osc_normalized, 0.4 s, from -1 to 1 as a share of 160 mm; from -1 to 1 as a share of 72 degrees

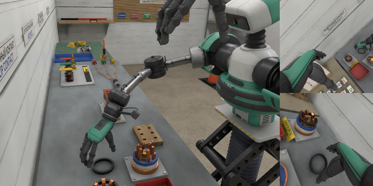R 622 2 51, 0 1 -100, 86 51 0, 96, tips 15 -12 123, 21 105 124, 4 105 125, -13 106 122, -27 101 104. L 481 317 526, -1 -1 -100, -98 17 0, 96, tips 15 12 123, 21 -106 124, 4 -106 125, -13 -107 122, -28 -104 102. Base. Camera 700 700 591, -28 -88 -39, -96 29 2

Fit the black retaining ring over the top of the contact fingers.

[-0.019, 0.010, -0.053, 0.000, 0.000, 0.000, -1.00, 0.000, 0.000, 0.000, 0.000, 0.000, 0.000, 0.000, 0.000, 0.000, 0.000, 0.000, 0.000, 0.000, 0.000, 0.000, 0.000, 0.000, 0.000, 0.000, 0.000, 0.000, -1.00, 0.000, 0.000, 0.000, 0.000, 0.000, 0.000, 0.000, 0.000, 0.000, 0.000, 0.000, 0.000, 0.000, 0.000, 0.000, 0.000, 0.000, 0.000]
